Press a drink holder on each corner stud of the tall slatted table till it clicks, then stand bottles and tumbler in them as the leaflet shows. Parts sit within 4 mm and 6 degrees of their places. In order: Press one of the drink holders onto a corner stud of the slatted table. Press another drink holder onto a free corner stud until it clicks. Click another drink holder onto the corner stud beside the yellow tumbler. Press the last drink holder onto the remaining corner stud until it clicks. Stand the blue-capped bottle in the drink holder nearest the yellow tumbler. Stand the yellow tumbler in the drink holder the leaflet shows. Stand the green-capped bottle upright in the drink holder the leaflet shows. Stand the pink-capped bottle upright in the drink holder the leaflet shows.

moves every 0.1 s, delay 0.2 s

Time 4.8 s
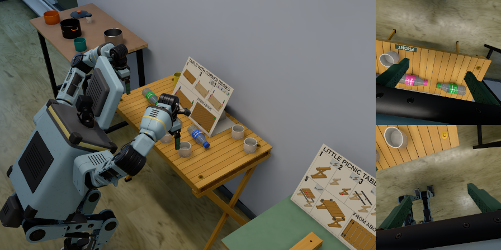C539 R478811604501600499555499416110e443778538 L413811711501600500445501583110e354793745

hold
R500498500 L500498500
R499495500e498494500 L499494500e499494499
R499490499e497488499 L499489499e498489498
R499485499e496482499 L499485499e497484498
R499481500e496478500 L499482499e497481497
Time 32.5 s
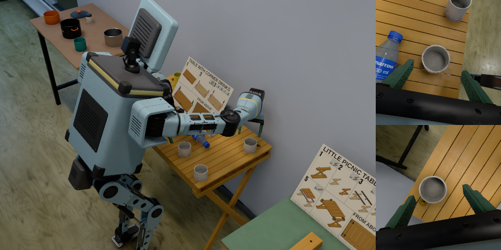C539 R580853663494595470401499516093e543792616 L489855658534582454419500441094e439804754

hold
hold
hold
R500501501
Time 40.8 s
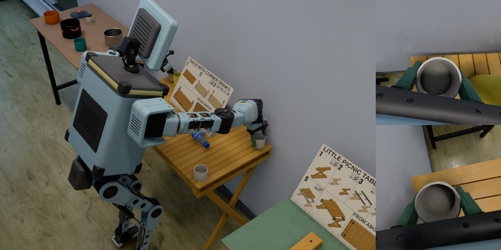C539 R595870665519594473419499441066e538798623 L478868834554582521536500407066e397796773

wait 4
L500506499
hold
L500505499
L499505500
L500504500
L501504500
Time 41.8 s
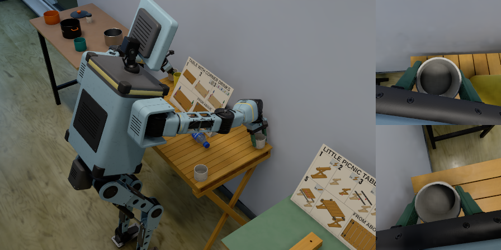C539 R595870665519594473419499441066e538798623 L478868834554582521536500407066e397796773

L501505499
hold
L501504498
L500504498
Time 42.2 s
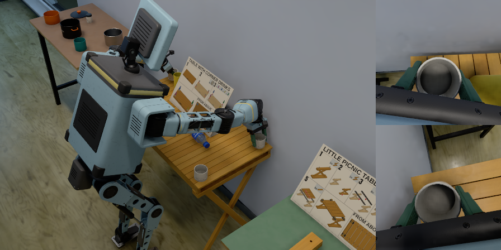C539 R595870665519594473419499441066e538798623 L478868834554582521536500407066e397796773

L500505498
hold
hold
L501504500
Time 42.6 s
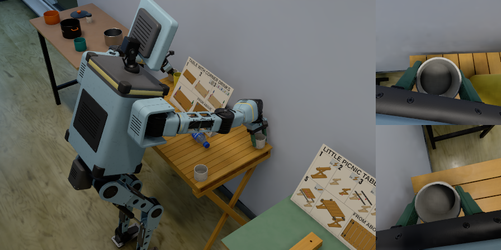C539 R595870665518594473419499441066e538798623 L478869834554582520536500407066e397796773

L501505500
L501505500
L500506499
L500508499
L500508500500500500500
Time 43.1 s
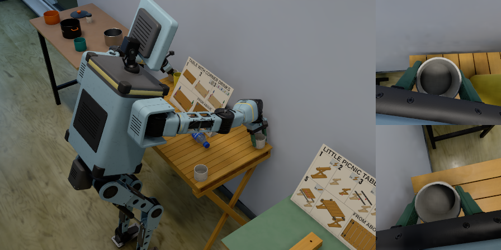C539 R595870665518594473419499441066e538798623 L478869834554582521536500407066e397797773

L500509500
L500511500
L500512499
L500512499500500501500
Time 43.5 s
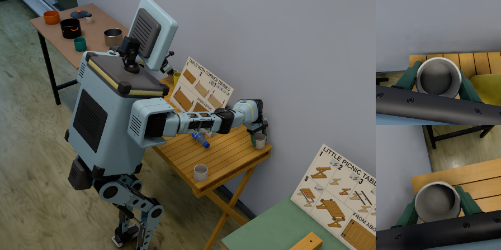C539 R595870665519594473419499441066e538798623 L478870834554582521536500407066e397797772

L499513499
L499511499
L499511499
L499513499
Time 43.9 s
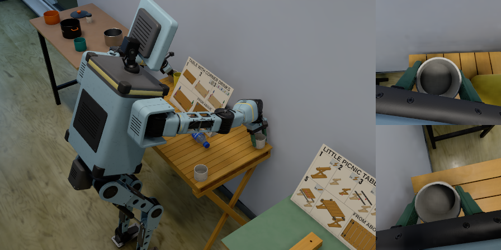C539 R595870665519594473419499441066e538798623 L478871834554581521536500407066e398798772

hold
R501501501 L501502501500500500500
hold
hold
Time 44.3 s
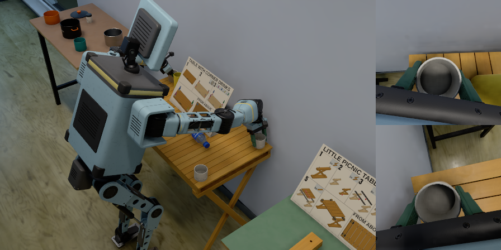C539 R595870665519595473419499441066e538798623 L478871834554581521536500407066e397798772

hold
hold
R501506501 L501504501
R500510501 L500507501
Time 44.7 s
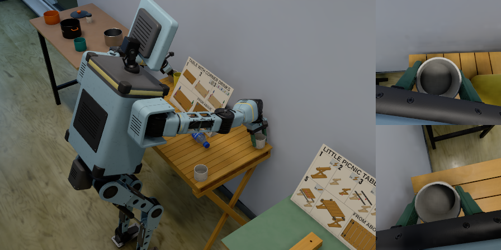C539 R595870665518594473419499441066e538798623 L478871834554581521536500407066e397798772

R501513501 L501510501
R501513501 L501512501
R501507501 L501507501
R501499501 L500502501
